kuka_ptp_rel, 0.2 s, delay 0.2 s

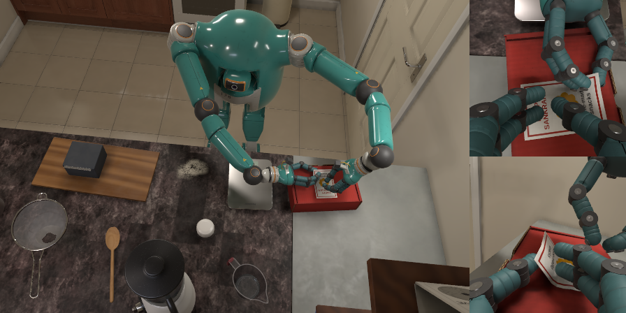R joints 95 -2 -80 27 0 54 154, 499 319 98, -20 97 -10, 94 22 24, 14, tips 0 -16 146, 12 15 147, -12 15 147. L joints 87 73 -61 59 121 -94 8, 552 359 129, -2 -49 -87, -100 2 1, 6, tips 0 12 145, 12 -11 146, -12 -11 147. Torso joints 466. Base. Camera 1223 34 1317, -53 -1 -85, -9 100 4

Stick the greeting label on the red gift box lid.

R: PTP_REL {A1 -0.05, A2 0.31, A3 -0.01, A4 0.71, A5 -0.01, A6 -0.39, A7 -0.01}
R: GRIP(14.3)
L: PTP_REL {A1 -1.42, A2 -0.14, A3 0.14, A4 0.64, A5 -0.16, A6 1.30, A7 -0.35}
L: GRIP(6.6)
